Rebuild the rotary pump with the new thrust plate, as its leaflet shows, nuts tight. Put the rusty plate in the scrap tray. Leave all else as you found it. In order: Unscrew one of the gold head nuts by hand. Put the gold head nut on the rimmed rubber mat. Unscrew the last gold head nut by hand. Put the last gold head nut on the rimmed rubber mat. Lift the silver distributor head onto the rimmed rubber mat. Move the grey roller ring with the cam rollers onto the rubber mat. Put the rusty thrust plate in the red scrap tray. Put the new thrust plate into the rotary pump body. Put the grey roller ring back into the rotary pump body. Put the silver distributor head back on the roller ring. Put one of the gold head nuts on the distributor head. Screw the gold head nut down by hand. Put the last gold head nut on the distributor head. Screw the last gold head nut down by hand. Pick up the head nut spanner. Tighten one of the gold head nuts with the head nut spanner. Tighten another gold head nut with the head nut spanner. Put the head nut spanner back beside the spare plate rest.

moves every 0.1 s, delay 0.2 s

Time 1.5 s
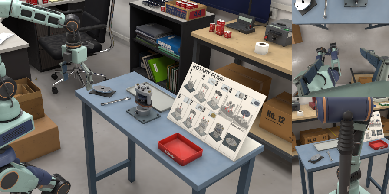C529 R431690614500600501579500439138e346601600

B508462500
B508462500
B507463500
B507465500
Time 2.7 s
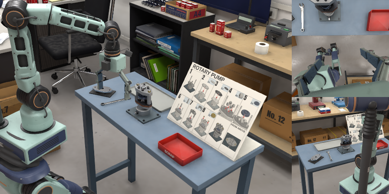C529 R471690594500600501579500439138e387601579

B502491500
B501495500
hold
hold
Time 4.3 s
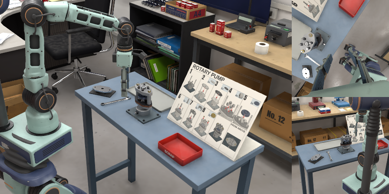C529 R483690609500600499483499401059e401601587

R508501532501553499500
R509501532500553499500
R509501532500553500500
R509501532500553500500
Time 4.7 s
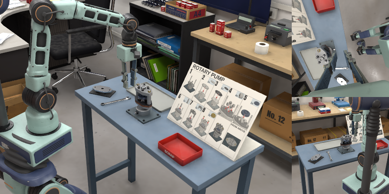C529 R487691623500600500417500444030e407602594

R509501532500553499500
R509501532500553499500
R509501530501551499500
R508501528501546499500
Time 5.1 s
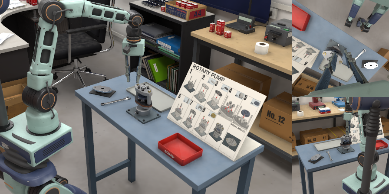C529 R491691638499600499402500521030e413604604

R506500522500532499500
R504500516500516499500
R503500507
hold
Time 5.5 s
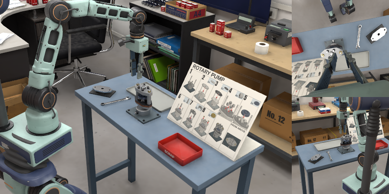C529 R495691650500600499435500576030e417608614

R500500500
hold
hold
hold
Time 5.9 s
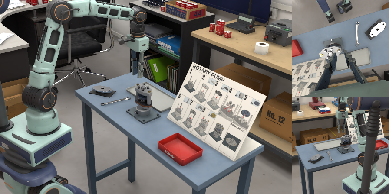C529 R495691652500600500439500579030e417608615

hold
R501506498500500500490
R501513497
R502519496501500501500
R502521496501500500500
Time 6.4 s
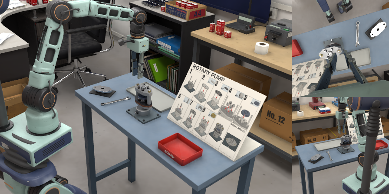C529 R496693651500600500438500579026e417608615

R501520496
R500515499
R500508500
R500502500500500500487
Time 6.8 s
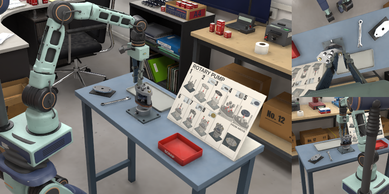C529 R496701650500600501439500579020e418609616

hold
hold
hold
hold
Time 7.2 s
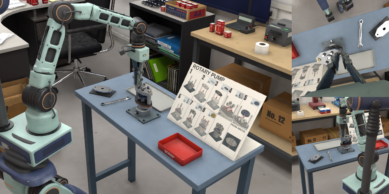C529 R496703650500600501439500579013e419609616

hold
R500500500500475500500
R500500500500450500500
R500500500500441500500
R500500501500441500500
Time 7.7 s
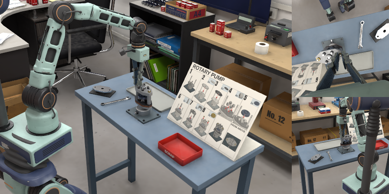C529 R496703650500600500427500569013e419609616

R500500501500441500500
R499500501501441500500
R499500501501442500500
R499500501500442501500
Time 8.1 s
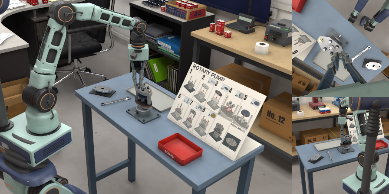C529 R496703650501600500401501486013e421609612

R499500501500441501500
R499500501500441500500
R499500501500441500500
R499500500500442500500
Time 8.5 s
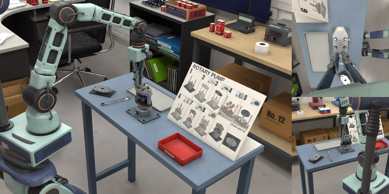C529 R496702650500600500449500414013e422608610

R499500500500442501500
R499500500500441501500
R499500500500441500500
R499500500500441500500
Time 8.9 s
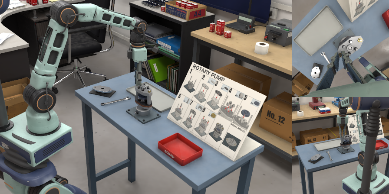C529 R496702650501600500534500406013e423608607

R499501500500441500500
R499501500500442500500
R499501500500442500500
R499501500500441500500
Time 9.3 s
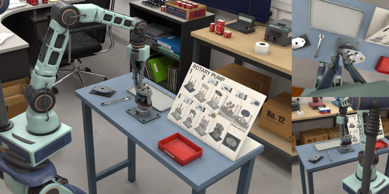C529 R496702650501600501595500469013e425608605

R499501500500441500500
R499501500500441500500
R500501500500441500500
R500501500500446500500
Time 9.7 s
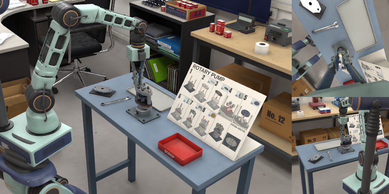C529 R496702650500600501584499555013e426608602

R500501500500466500500
hold
hold
R500501500500500500500
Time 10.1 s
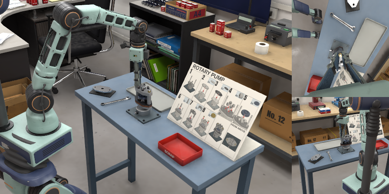C529 R496702650500600501525499597013e428608600

hold
R500501500500501500510
R500501500500502500507
R500500500500506500500
R500499500500526500500
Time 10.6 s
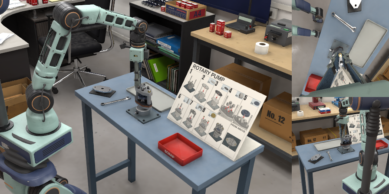C529 R496703650500600501524499597015e428608600

R500499500500547500500
R501500500500556500500
R501500500500558501500
R500500500500558501500
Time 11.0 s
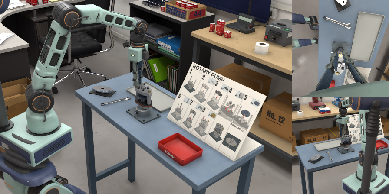C529 R496702650500600501558499581020e427608601

R500500500500558500500
R500500500499557500500
R500500500499557500500
R500500500500557500500
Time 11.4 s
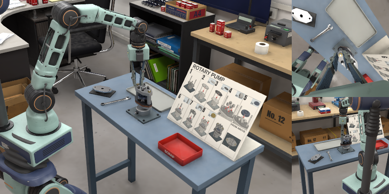C529 R496702650500600501600500506020e425608604

R500500500500558500500
R500500499500558500500
R500500500500557500500
R500500500500558500500
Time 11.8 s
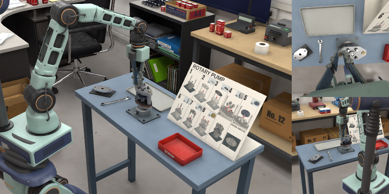C529 R496702650500600501568500427020e424608606

R500500500500558500500
R500500500500558500500
R500500500500557500500
R500500500500557500500
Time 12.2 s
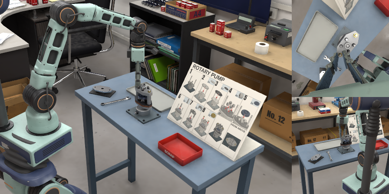C529 R496702650501600500487501401020e422608609

R500501500500558500500
R500501500500558500500
R500500500500557500500
R500499500500558500500
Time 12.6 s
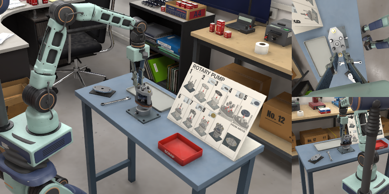C529 R496702650501600500415501447020e421609611

R500500500500558500500
R500500500500557500500
R500500499500554500487
R500500500500533500500
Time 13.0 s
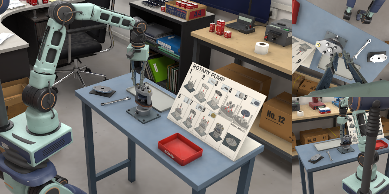C529 R496702650500600501405500531020e419609614

R500501500500505500500
R500500500500475500500
R500500500500453500500
R500500500500444500500
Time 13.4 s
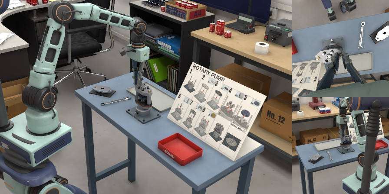C529 R496702650500600501430500572013e418609616

R500500500500442500500
R500500500500442500500
R500500500500442500500
R499500500500442500500
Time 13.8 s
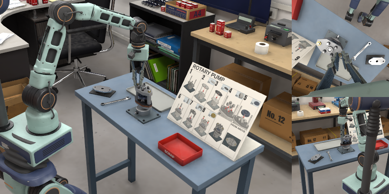C529 R496702650500600500400500501013e420609613

R499500500500443500500
R499500500500442501500
R499500500500442501500
R499500500500442501500
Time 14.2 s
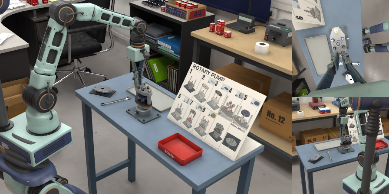C529 R496702650501600500435501424013e421608610

R499500500500442500500
R499500500500442500500
R499500500500442500500
R499500499500443500500
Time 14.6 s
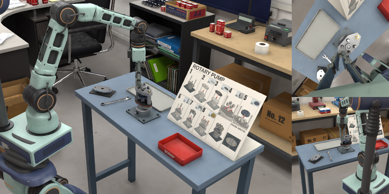C529 R497702650501600501518500402013e423608608

R499500499500443500500
R499500499500443500500
R499500499500443500500
R499500499499442500500
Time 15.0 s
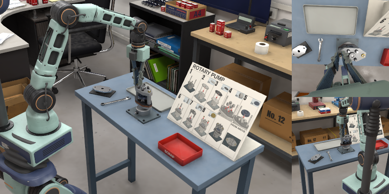C529 R496702650501600501588500452013e424608605

R499500499499443500500
R500500499500443500500
R500500499500442500500
R500500499500442500500
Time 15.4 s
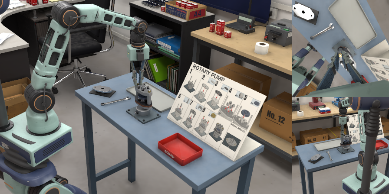C529 R496702650500600501593499536013e426608603

R500500499500446500500
R500500500500467500500
R500500500500489500500
hold
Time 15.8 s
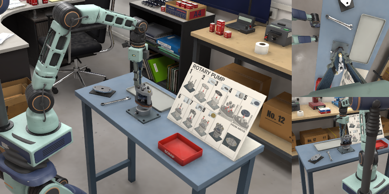C529 R496702650500600501533499594013e427608601

hold
R500500500500501500510
R500499500500506500507
R500499500500526500500
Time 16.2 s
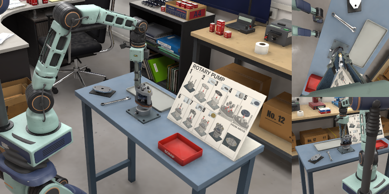C529 R496702650500600501524499597013e428608601

R500500500500547500500
R500501500500556500500
R500500500500558500500
R500500500500558500500
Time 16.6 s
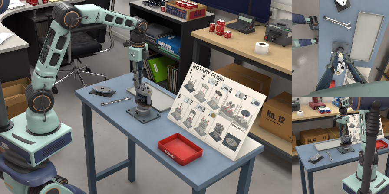C529 R496702650500600501559499581020e427608602

R500500500500558500500
R500500500500558501500
R500500500500557501500
R500500500500558500500
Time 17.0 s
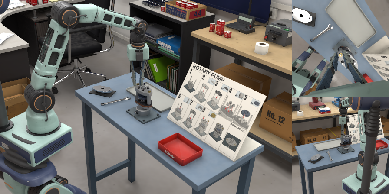C529 R496702650501600501600499506020e425608604

R500500500499558500500
R500500500500557500500
R501500500500558500500
R500500500500557500500
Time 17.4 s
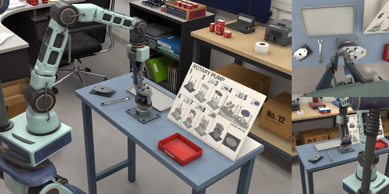C529 R496702650500600501568500427020e424608606

R500500500500558500500
R500500500500558501500
R500500500500558501500
R500500500500558500500
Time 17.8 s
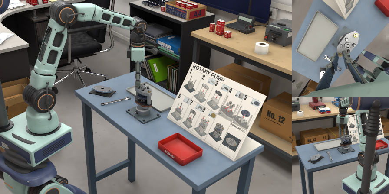C529 R496702650501600501488501401020e422608609

R499500500500557500500
R500500500500558500500
R500501500499558500500
R500500500499558500500
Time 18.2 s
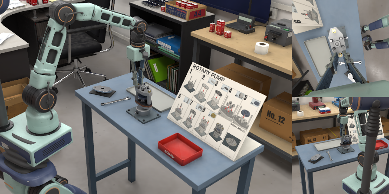C529 R496702650500600501416501446020e421609611

R500500500500558500500
R500500499500558500500
R500500500500554500487
R500500500500532500500
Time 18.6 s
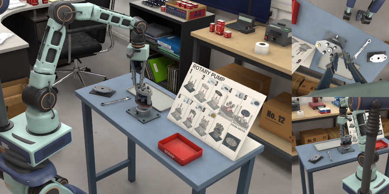C529 R496702650500600500405500531020e419609615

R500500500500505500500
R500500500500476500500
R500500500500453500500
R500500500500444500500
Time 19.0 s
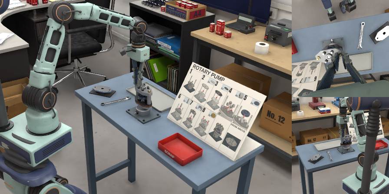C529 R496702650500600501430499571013e418610617

R500500500500442500500
R500500500500442500500
R500500500501442500500
R499500500501443500500
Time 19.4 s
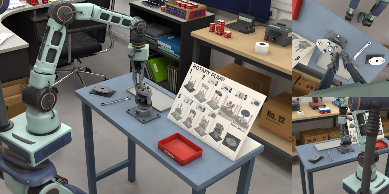C529 R496702650500600500400500501013e420609614

R499500500500442500500
R499500500500442500500
R499500500500442500500
R499500500500443500500
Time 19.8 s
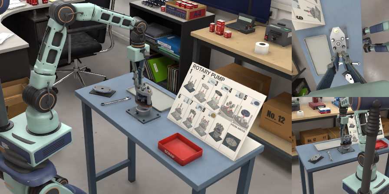C529 R496702650501600501435501424013e421608611

R499500500500442500500
R499500500500442500500
R499500500500443500500
R499500499499442500500
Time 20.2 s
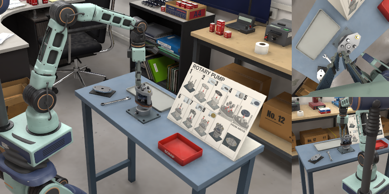C529 R497702650501600501518501402013e422608608

R499500499499443500500
R499500499500443500500
R499500499500442500500
R499500499500442500500
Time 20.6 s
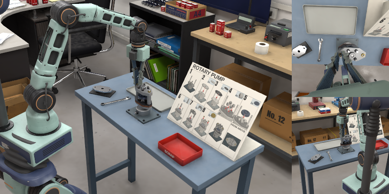C529 R496702650501600501587500451013e424608606

R499500499500442500500
R500500499500442500500
R500500499499442500500
R500499499500442500500
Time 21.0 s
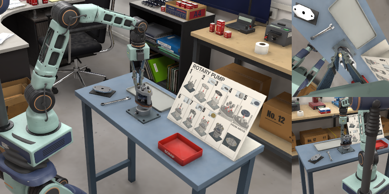C529 R496702650500600501593499536013e425608603

R500499499500446500500
R500499500500467499500
R500500500500488499500
R500500500500498500500
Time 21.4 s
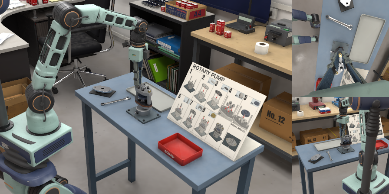C529 R496702650500600501534500594013e427608601

hold
R500500500500501500510
R500499500500501500507
R500499500500506500500
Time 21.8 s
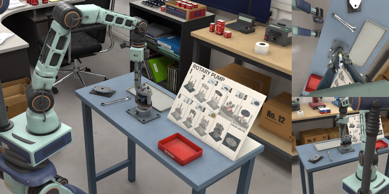C529 R496702650500600501524499597013e427608601

R500500500500526500500
R500501500500547500500
R500500500500556500500
R500500500500557500500
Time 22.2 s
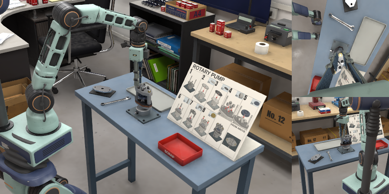C529 R496702650500600501541499591020e427608601

R500500500500557501500
R500500500500558501500
R500500500500558500500
R499500500500558500500
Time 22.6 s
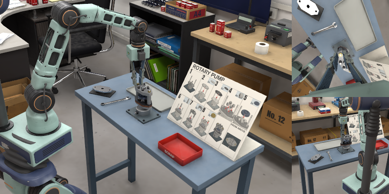C529 R496702650500600501596500529020e425608604

R500500500500558500500
R501500500499557500500
R500500500500557501500
R499501500500557501500
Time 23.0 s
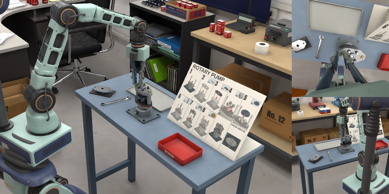C529 R496702650501600501583500444020e423608606

R500501500500557500500
R500500501500558500500
R500500500500558500500
R500500499500558500500
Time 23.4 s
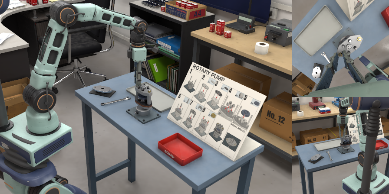C529 R496702650500600501510501400020e422608608

R500500500500558500500
R500500500500557500500
R500501500500558501500
R499501500500558501500
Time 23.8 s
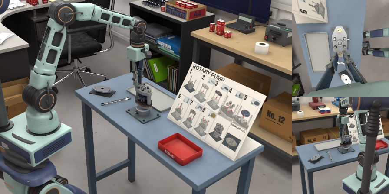C529 R496702650501600501429501429020e421608611

R500500500499558500500
R500500500499557500500
R500500500500557500500
R500500500500553500487
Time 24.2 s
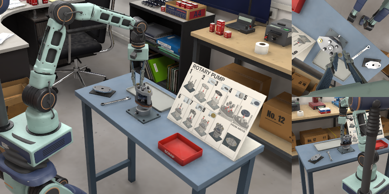C529 R496702650500600500400500510020e420609614

R500500500500532500500
R500500501500506500500
R500500501500476500500
R500500501500453500500
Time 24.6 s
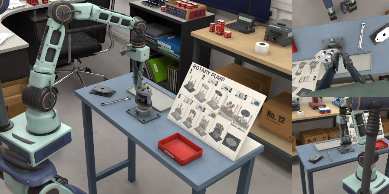C529 R496702650500600501431499573013e418610617

R500500501500443500500
R499500501501442500500
R499500501501442500500
R499500501501442500500
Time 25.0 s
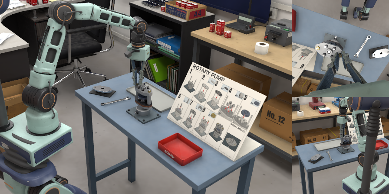C529 R496702650500600500403500523013e419609615

R499500501500441500500
R499500501500441500500
R499500501500442501500
R498500501500442501500
